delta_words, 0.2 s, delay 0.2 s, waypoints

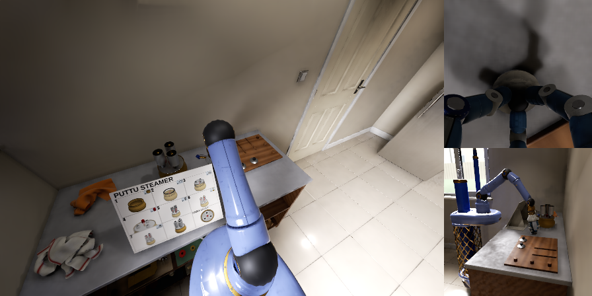R -58 751 612, -5 99 13, 59 -8 81, 16, tips 0 -16 146, 14 8 146, -14 8 146. Base. Camera 785, 0 68 73, 100 0 0

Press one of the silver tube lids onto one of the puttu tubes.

R up 9 ccw 1 close 16t500514492i483490489m517490489 B500500500
